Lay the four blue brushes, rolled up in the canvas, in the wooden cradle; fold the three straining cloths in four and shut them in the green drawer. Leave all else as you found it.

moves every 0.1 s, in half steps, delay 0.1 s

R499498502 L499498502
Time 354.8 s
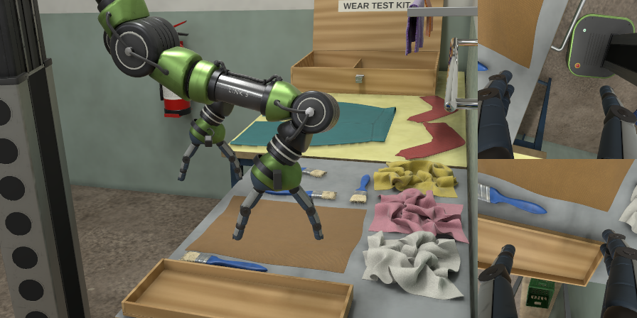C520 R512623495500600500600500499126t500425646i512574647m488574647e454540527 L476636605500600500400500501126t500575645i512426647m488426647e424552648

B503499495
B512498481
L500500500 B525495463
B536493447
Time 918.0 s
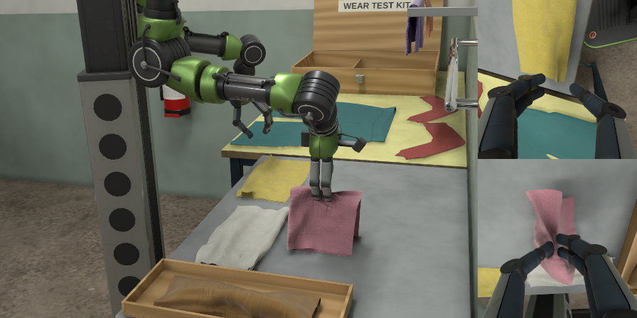C520 R539620532500600500467500406001t500488645i512506647m488506647e457551554 L509625661532594489411534531036t500527646i512474646m488474647e426540647

R500432500
R500438500
R498448500
R498458500
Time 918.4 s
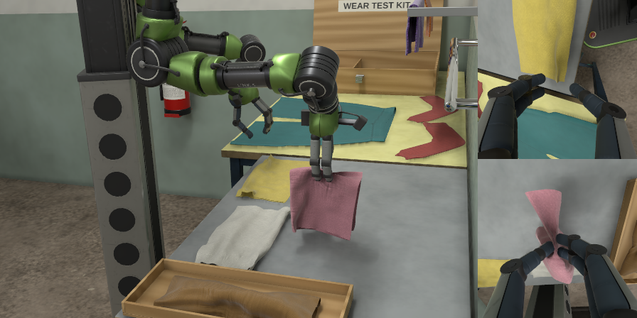C520 R539609532500600500467500406001t500488645i512506647m488506647e456551554 L509625661532594489411534531036t500527646i512474646m488474647e426540647

R498470500
hold
hold
hold
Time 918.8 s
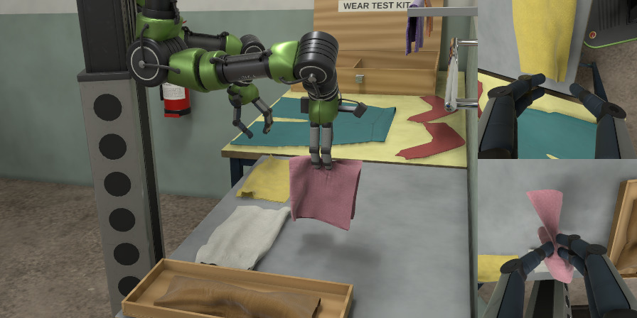C520 R539603532500600500467500406001t500488645i512506647m488506647e456551554 L509625661532594489411534531036t500527646i512474646m488474647e426540647

hold
hold
hold
hold
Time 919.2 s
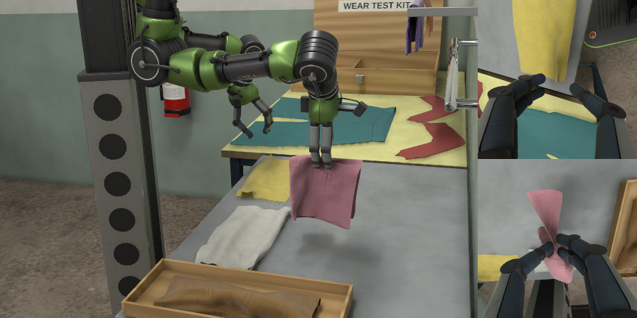C520 R539603532500600501467500406001t500488645i512506647m488506647e456551554 L509625661532594489411534531036t500527646i512474646m488474647e426540647

hold
hold
hold
hold
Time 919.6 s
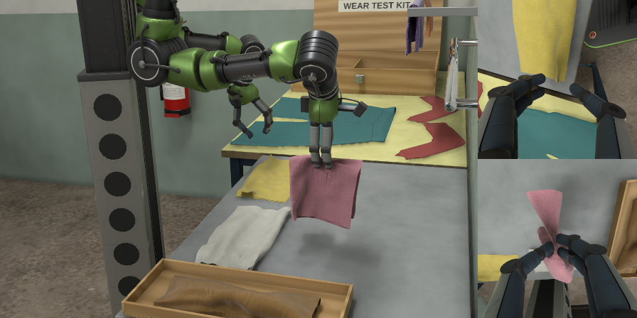C520 R539603532500600501467500406001t500488645i512506647m488506647e456551554 L509625661532594489411534531036t500527646i512474646m488474647e426540647

hold
hold
hold
hold
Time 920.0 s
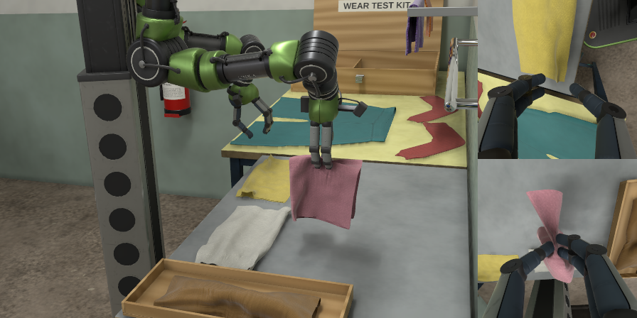C520 R539603532500600501467500406001t500488645i512506647m488506647e456551554 L509625661532594489411534531036t500527646i512474646m488474647e426540647

R504496514500494500500
R510492528500490500500
R516486546500484500500
R522482560500480500500
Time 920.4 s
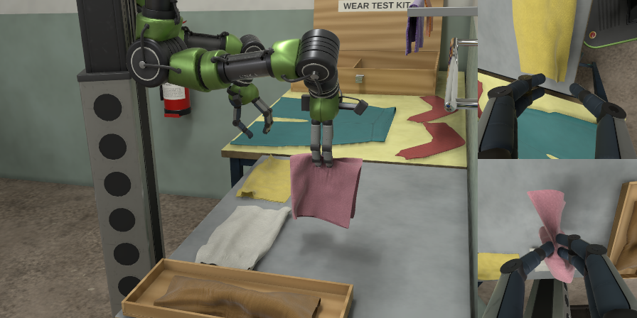C520 R540603535500600500470500405001t500488645i512506647m488506647e456551554 L509625661532594489411534531036t500527646i512474646m488474647e426540647

R524480570500476500500
R525478572500474498500
R524480570500476498500
R520482562500478498500
